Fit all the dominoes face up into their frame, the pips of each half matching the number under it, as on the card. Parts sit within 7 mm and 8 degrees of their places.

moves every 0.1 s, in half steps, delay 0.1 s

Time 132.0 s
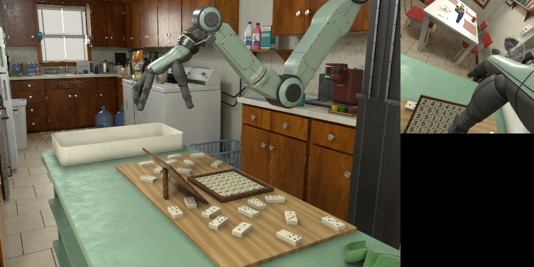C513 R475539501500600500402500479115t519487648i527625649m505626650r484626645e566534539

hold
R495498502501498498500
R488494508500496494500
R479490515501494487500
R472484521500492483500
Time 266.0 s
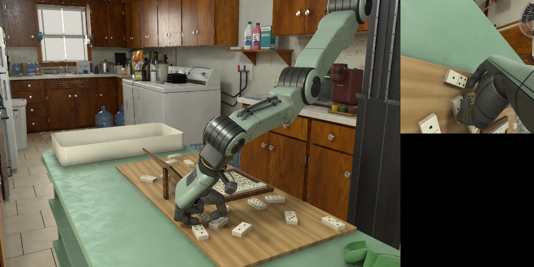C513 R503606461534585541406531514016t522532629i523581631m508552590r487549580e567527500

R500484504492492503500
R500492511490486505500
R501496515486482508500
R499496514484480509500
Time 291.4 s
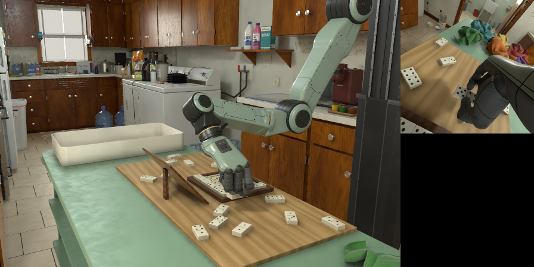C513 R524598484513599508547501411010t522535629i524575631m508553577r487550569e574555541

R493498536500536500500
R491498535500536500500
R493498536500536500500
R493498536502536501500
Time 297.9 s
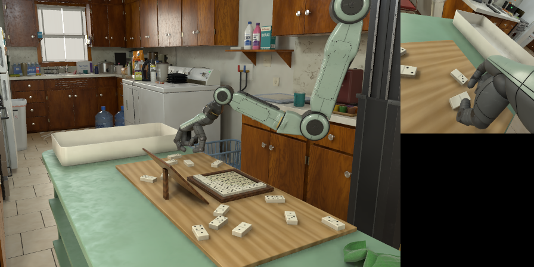C513 R488600592494599485414502551015t522532629i523581631m508552589r487548580e600567569

R471508570502532501500
R473508563503528499500
R478508551503524499500
R481508542504520501500
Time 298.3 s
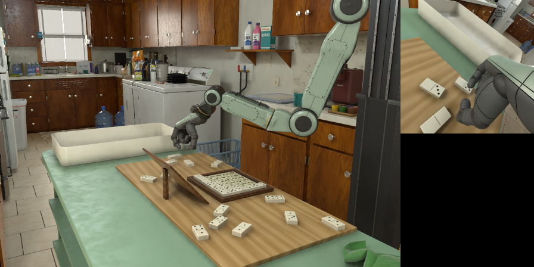C513 R481601608491599487429503570015t522532629i523581631m508552589r487548580e591565573

R488508532502516501500
R491506524502512501500
R495504513
hold
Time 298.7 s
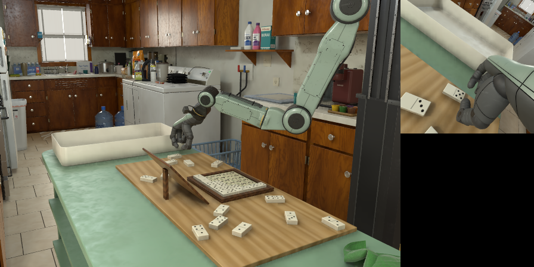C513 R478603616489599489439502579015t522532629i523581631m508552589r487548580e587563575

hold
hold
hold
R484512487
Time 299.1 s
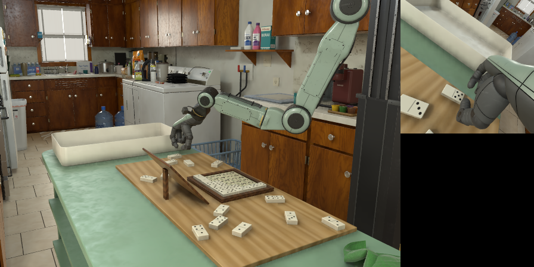C513 R478603616489599490439501579015t522532629i523581631m508552589r487548580e587563575

R470526478
R475528482
R487524490
R495512496500500500500
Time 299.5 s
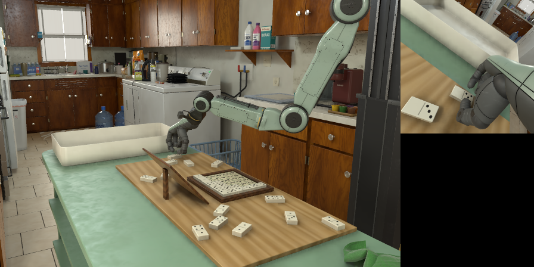C513 R473608613489599490439501579015t522532629i523581631m508552589r487548580e584562574

hold
hold
Rt500502500i500498500
Rt500505500i501494500
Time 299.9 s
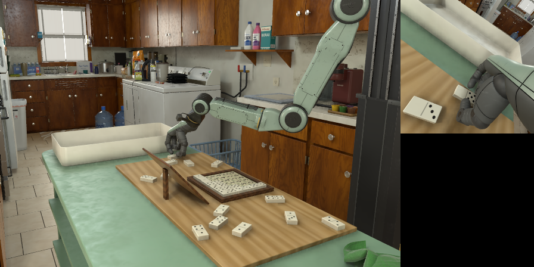C513 R473609612489599490439501579015t522532629i523581631m508552589r487548580e584562574

hold
Ri501494500
Rt500500499i500497500
Rt500499499i500497498r500500499
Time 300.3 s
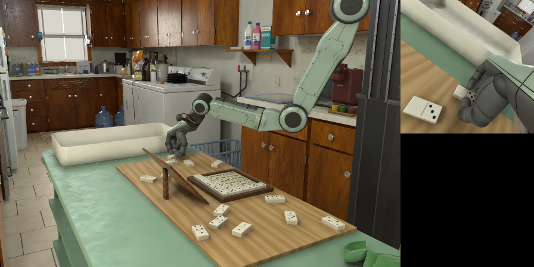C513 R473609612489599490439501579009t522535629i524576631m508552589r487548580e584562574

R500502500t501502498i501496497m500500497r500500497
Rm500500496r500500496
R500498500t501505498i501495498
R500484500t500504498m500500496r500500497
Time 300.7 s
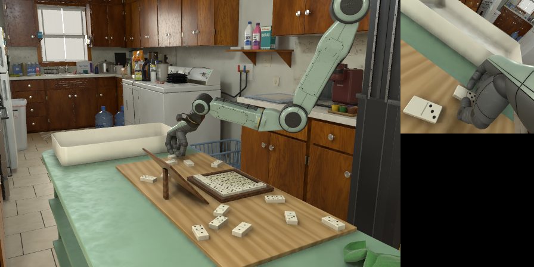C513 R473609612489599490439501579010t523535629i524575631m508552587r487549577e584562574

R501470496500498500500m500500496r500500497
R506458485500492500500m500500496r500500497
R513454471500484500500m500500496r500501497
R522462455500476500500m500500496r500501497
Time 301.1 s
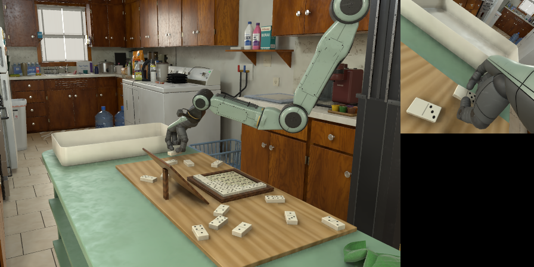C513 R473604611489599490437501578009t523535629i524575631m508552582r487549573e584562574

R527476442500468500500
R529486436500464500500m500501497r500501497
R531492437498464499500
R531496437498464499500
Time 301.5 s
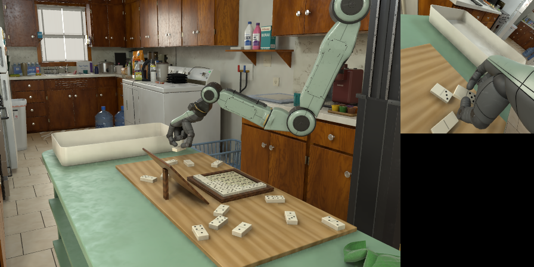C513 R479597599491599488421500561009t523535629i524575631m508553577r487550570e591565571

R530496434498464499500m500501499r500502499
R530496434498464499500
R530498434498464499500
R530500434498464499500
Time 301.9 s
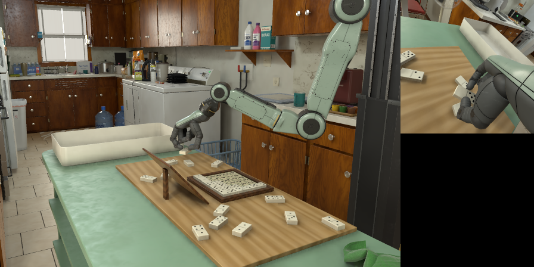C513 R486596585495599486407501538010t523535629i524575631m508554576r487552568e598567568

R530500434498462499500
R530500434498462499500
R530502434498464499500
R530504434498464499500
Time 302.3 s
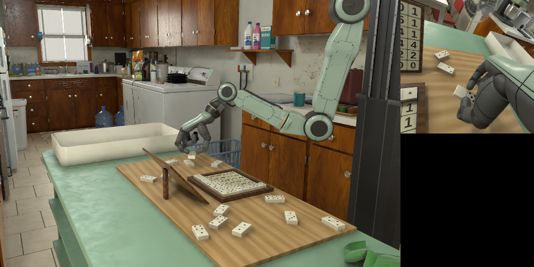C513 R493596570499599485400501510010t523535629i524575631m508554576r487552568e604568566

R530504434498464499500
R530506434498464499500
R530508434498464499500
R528508438498466499500
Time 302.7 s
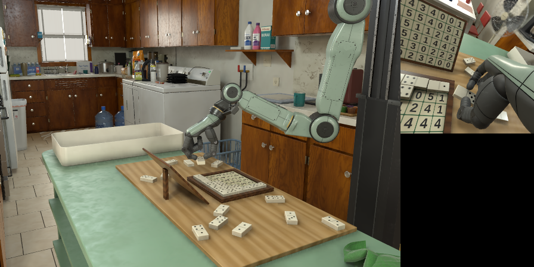C513 R500597555504599486402501482010t523535629i524575631m508554576r487552568e608569565

R525508446498470499500
R522510455498476499500
R517514462500480500500
R514516469500484500500
